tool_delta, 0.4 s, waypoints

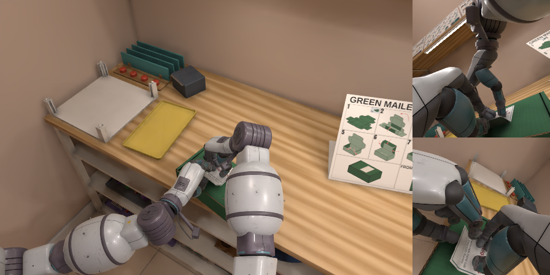R 5 874 694, 1 100 0, -64 1 77, 18, tips 23 40 152, 30 78 153, 6 80 153. L -37 848 650, 34 69 64, -27 72 -64, 6, tips 21 -40 153, 24 -78 155, 9 -54 93. Base. Camera 1770, -3 72 69, 100 4 0

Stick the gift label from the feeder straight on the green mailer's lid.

R515498485499500501514t498492501i500506501m500504501 L497509505504504497502t500502501i500500500m500500500 B500500500
